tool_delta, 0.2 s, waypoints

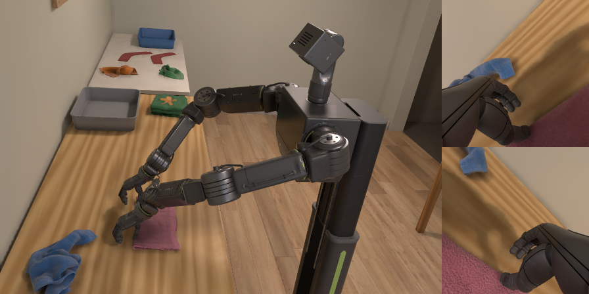R -250 940 1320, 1 100 0, -99 1 -12, 31, tips 12 17 104, 18 61 105, 3 62 105, -11 62 102, -23 64 92. L -225 941 1115, 1 100 0, 99 -1 12, 31, tips 12 -18 104, 18 -61 105, 3 -61 105, -11 -62 102, -24 -63 92. Base. Camera 964, 4 46 89, 100 -10 0

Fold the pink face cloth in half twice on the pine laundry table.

R500507500496500500501t500499500i500500500m500501500r500500500l500501500 L500493500505500500501t500500500i500500500m500500500r500500500l500499500 B500500500
